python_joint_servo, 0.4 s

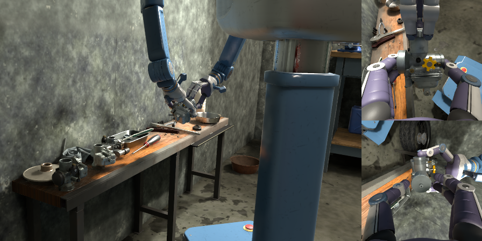R joints 88 -15 59 61 -71 -163, 458 83 206, -47 73 -49, -42 30 86, 48, tips 0 -34 145, 12 32 147, -12 32 146. L joints 97 8 121 -41 63 54, 426 125 181, 50 -54 -68, -82 -55 -16, 65, tips 0 48 145, 12 -34 146, -12 -33 146. Torso joints 675. Camera -862 554 460, 93 -30 -23, -30 -95 5
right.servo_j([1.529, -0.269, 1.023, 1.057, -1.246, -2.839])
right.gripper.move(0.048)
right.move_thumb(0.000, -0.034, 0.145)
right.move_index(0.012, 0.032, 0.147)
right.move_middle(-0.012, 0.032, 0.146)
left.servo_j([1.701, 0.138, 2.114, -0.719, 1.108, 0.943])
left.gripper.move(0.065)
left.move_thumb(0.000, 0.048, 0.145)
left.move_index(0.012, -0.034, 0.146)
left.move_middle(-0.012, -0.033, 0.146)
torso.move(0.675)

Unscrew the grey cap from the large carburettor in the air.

right.servo_j([1.537, -0.271, 1.029, 1.055, -1.236, -1.910])
right.move_thumb(0.000, -0.033, 0.145)
right.move_index(0.012, 0.033, 0.147)
left.servo_j([1.704, 0.139, 2.118, -0.719, 1.108, 0.940])
left.gripper.move(0.050)
left.move_thumb(0.000, 0.016, 0.139)
left.move_index(0.012, -0.016, 0.144)
left.move_middle(-0.012, -0.013, 0.143)
